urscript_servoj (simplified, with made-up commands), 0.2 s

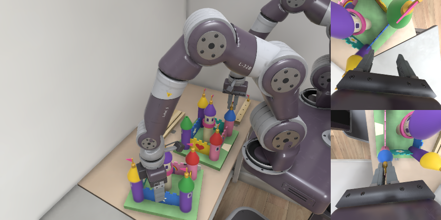R joints -17 4 48 105 0 22 80, 347 -101 180, 1 0 -100, 89 45 1, 13. L joints 47 15 37 108 0 21 19, 271 420 171, -1 -1 -100, -92 40 1, 64. Torso joints 747. Base. Camera -78 678 784, 60 -54 -59, -68 -73 -3
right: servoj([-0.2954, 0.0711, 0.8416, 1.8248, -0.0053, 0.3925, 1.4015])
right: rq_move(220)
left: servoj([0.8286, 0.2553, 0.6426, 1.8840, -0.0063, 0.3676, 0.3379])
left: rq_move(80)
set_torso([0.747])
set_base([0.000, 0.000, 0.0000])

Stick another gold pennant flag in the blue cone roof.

right: servoj([-0.2968, 0.0734, 0.8419, 1.8233, -0.0065, 0.3925, 1.4040])
right: rq_move(184)
set_base([0.000, 0.000, -0.0002])
